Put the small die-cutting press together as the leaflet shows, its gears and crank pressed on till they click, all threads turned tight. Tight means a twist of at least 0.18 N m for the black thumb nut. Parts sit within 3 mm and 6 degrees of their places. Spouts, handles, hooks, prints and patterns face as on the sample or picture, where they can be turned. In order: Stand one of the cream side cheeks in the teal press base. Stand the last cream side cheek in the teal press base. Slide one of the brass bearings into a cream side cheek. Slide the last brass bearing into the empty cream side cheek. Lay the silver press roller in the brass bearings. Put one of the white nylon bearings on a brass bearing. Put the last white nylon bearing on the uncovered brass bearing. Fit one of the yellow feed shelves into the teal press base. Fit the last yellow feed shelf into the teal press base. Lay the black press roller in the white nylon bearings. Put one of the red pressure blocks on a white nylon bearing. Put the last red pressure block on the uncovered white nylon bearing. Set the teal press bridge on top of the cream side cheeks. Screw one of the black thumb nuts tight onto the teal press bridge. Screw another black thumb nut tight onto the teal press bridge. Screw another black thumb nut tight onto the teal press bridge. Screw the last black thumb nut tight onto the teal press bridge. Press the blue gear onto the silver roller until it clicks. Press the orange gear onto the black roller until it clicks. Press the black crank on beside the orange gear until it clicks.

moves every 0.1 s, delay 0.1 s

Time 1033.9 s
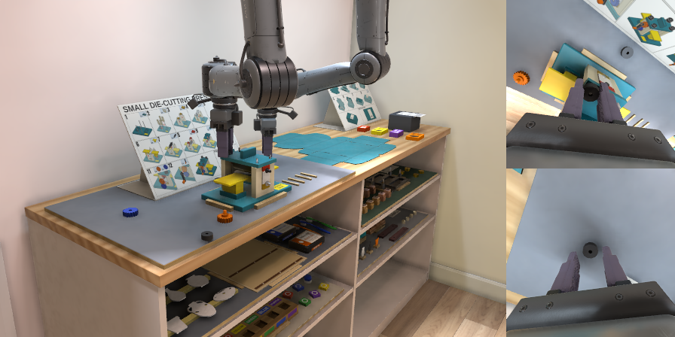C518 R513612634500600500510500400039e586533594 L482592557500600500529500596025e509531473

L500501501500544500500
L500501501500554500500
L501501500500553500500e502501508
L501501499500534500500
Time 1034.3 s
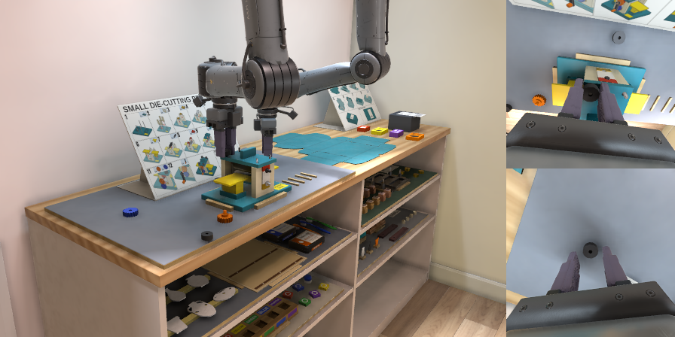C518 R513612634500600500510500400039e587533594 L482592557500600500574500567027e510532477

L500501499
hold
hold
L500501499500500500510
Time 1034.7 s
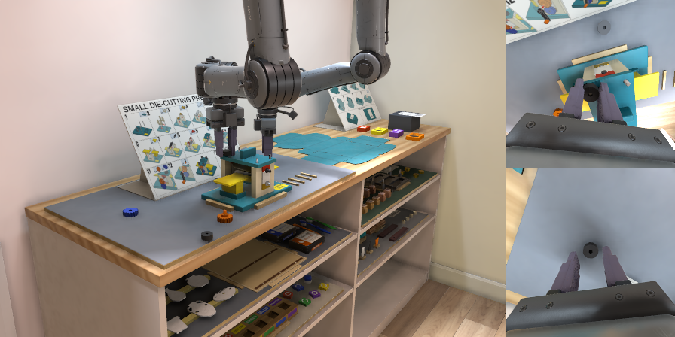C518 R513612634500600500510500400039e587533594 L482592557500600500591500542025e511532478

hold
hold
hold
hold
hold
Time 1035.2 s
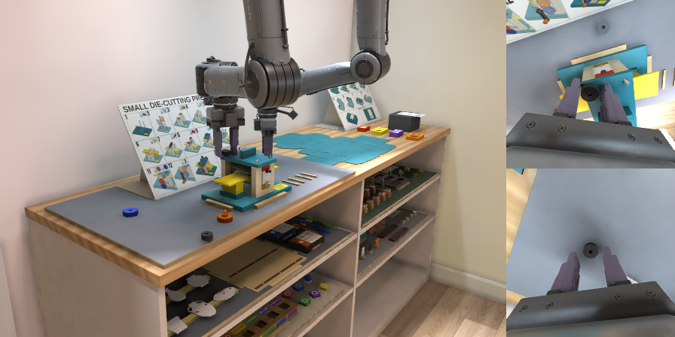C518 R513612634500600500510500400039e587533594 L483592557500600500591499542035e511532478

hold
hold
R500503500500501500500
R500507500500502500500
R501512500500502500500
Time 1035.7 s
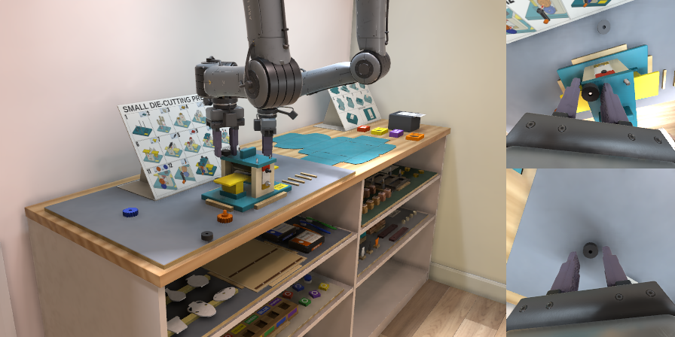C518 R513613634500600500509500400039e587533594 L482592557501600500591499542035e511532478

R501515500500502500500
R501513500
R500509500500501501461
hold
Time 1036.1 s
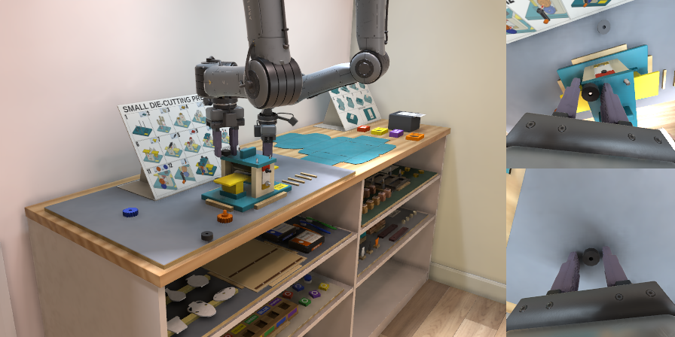C518 R513618634500600500507500400039e587533597 L482592557501600500591499542035e511532478

R500501500500500500500
hold
hold
hold
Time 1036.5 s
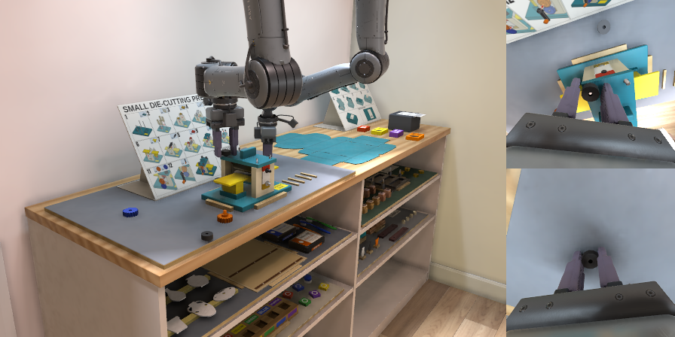C518 R513619634500600500506500400025e587532598 L482592557501600500591499542035e511532478

R499499499500499500500 L499500500
R496494494500494500500 L499493499500496501500
R491488488500487500500 L497486497500491501500
R483482476500474500500 L493482494500478500500
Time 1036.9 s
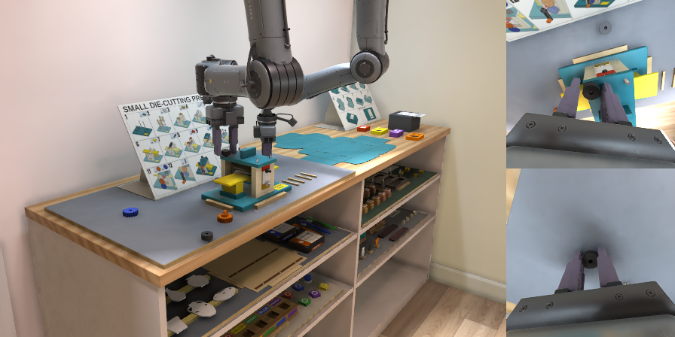C518 R513618633500600500510500400025e587533598 L482591557500600500590500544035e512532478

R477477467500463500500 L488482490500465500500
R475475460499457500500 L485486487499458500500
R476474457499454500500 L486492487499456500500
R478474456500453500500 L486496488500455500500
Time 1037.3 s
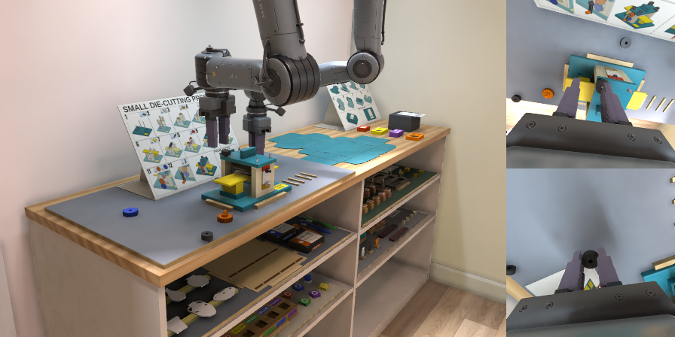C518 R503607617500600500564500424025e584533597 L477583552500600500553500585035e519530478

R481475456500454500500 L485499487500456500500
R483475454500453499500 L486500487500456500500
R486476453500453499500e483500462 L486501487500456501500
R488476452499453500500e492498461 L485502487500455501500
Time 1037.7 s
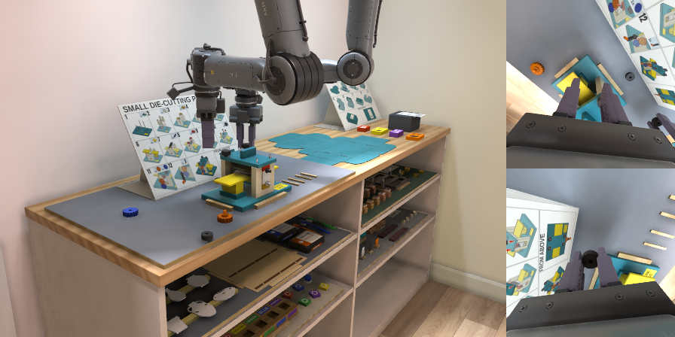C518 R494596597500600501599500486025e575534589 L471582547501600500488500599035e521529474

R492478451499454500500e496497466 L486503487500456500500
R494480452500454500500e497497474 L486504488500456500500
R497484453500456500500e499498481 L486504487500455500500
R498494464500467500500e499499493 L486504487500455500500
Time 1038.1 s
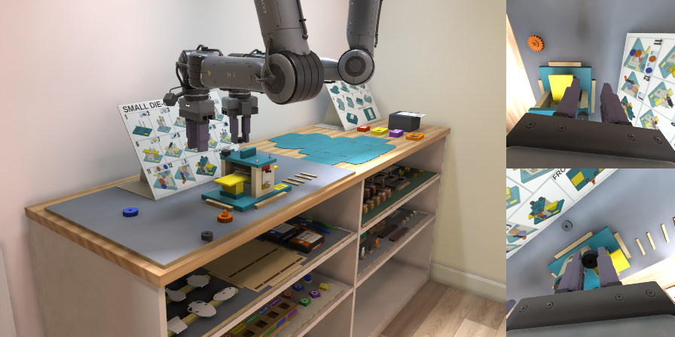C518 R491587576500600500585500553025e572533574 L464584541500600500428500569035e520528471

R500503479500480500500 L486505488500456500500
R500504492500491500500 L485505488499456500500
L486505487499456500500
L486505487500456500500
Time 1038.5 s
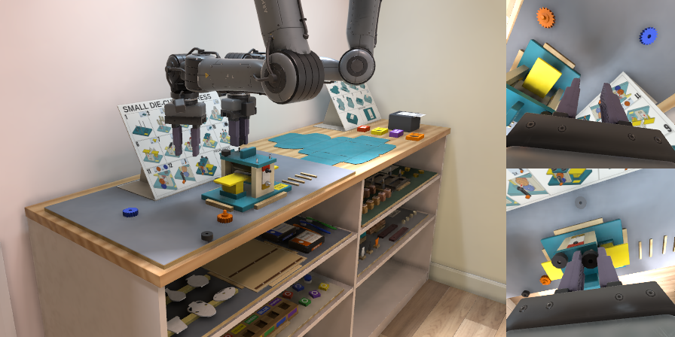C518 R491587568500600501568500573025e572533573 L458586535501600500400501508035e520528469

L485505487500455500500
L486506488500455500500
L486506488500456501500
L486506488499456500500
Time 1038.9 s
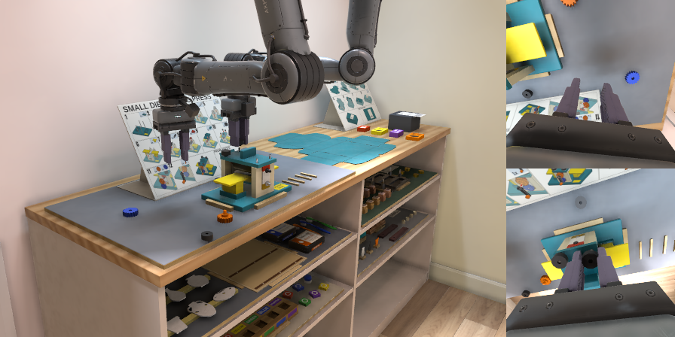C518 R491587568500600500568500573025e572533573 L452588530501600500418501443035e520529471

L485507487500456500500
L485508488500456500500
L487510488499458500500
L489511490499466500500
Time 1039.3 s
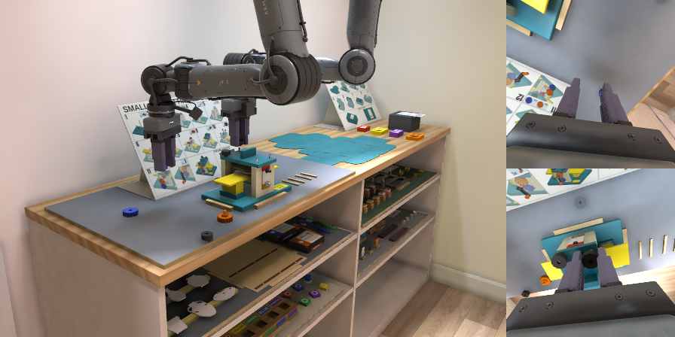C518 R491587568500600500568500573025e572533573 L446592524501600500471500404035e519530474

L492511493500475500500
L496507496500487501500
hold
hold
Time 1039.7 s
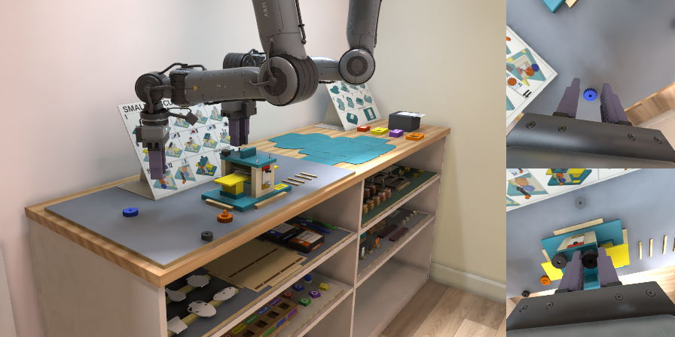C518 R491587568500600500568500573025e572533573 L443596521500600500502500400035e519530478

hold
R500503500
R500506500
R500506501
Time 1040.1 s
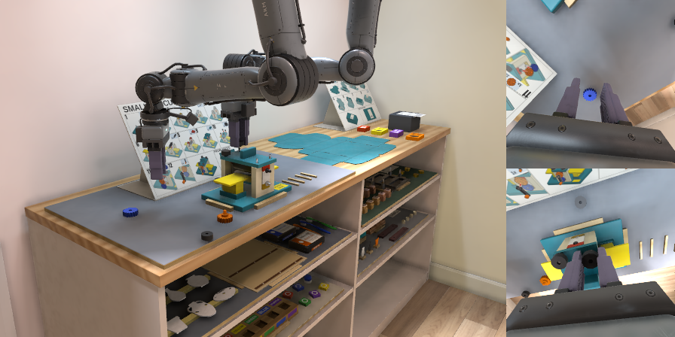C518 R491587568500600500568500573025e572533574 L443595521500600500502500400035e519530477

R500504500
hold
R500501500
hold
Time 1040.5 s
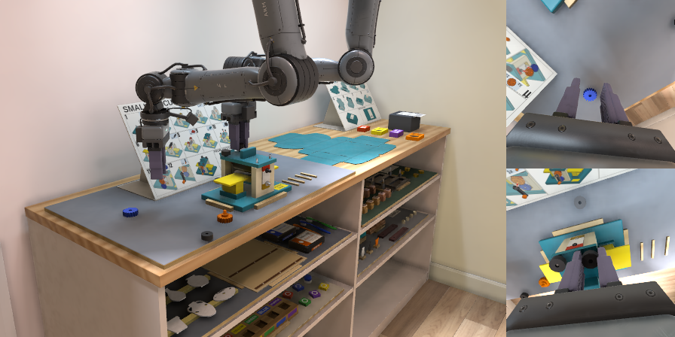C518 R491589568500600500568500573025e572533576 L443595521500600500502500400035e519530477

hold
R500501500
R500503500
R500504500
R500503500500503500500
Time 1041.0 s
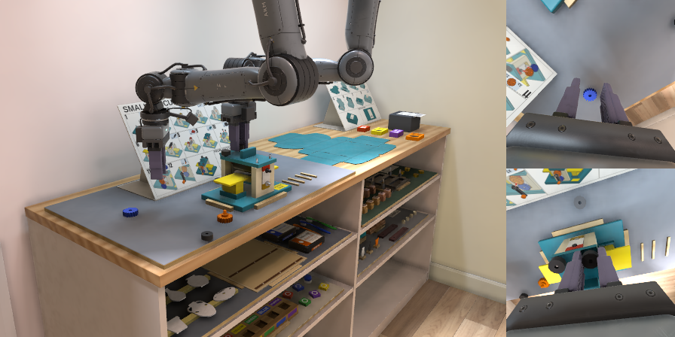C518 R491590568500600501568499573025e571533577 L443595521500600500502500400035e519530477

R499502500499523500500
R500501500500544500500
R500501500500553500500
R500501500500555500500
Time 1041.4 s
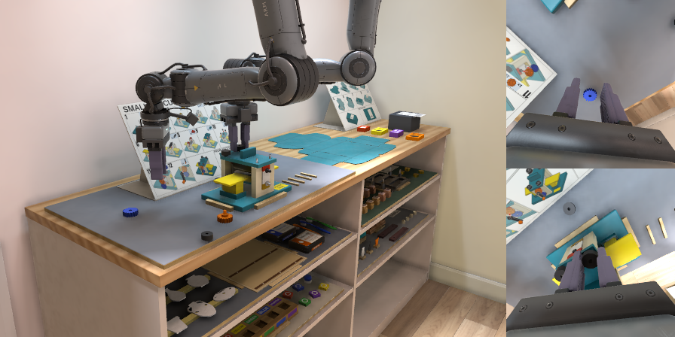C518 R491591568500600500593500537024e573533580 L443595521500600500502500400035e519530477

R500501500500556500500
R500501500500556500500
R500501500500556500500
R500501500500556500500
